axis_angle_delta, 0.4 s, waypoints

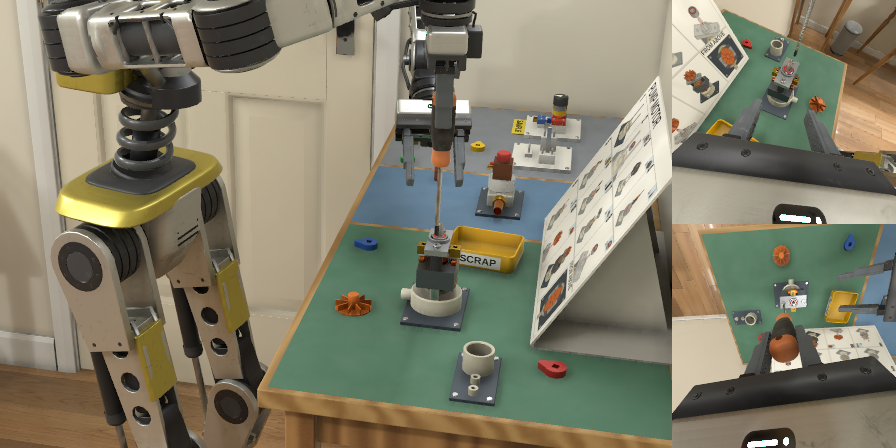R 497 -65 301, 1 1 -100, -39 92 0, 32. L 443 65 156, 34 -71 -61, -90 -43 1, 60. Base. Camera 944 -1324 753, -39 82 -42, 90 43 1

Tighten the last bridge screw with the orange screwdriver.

right position: 0.0 0.0 -0.4; rotation: -0.01 0.00 1.00 2.3; gripper: 2.2
left position: 0.0 0.0 0.0
base: 0.0 0.0 0.0
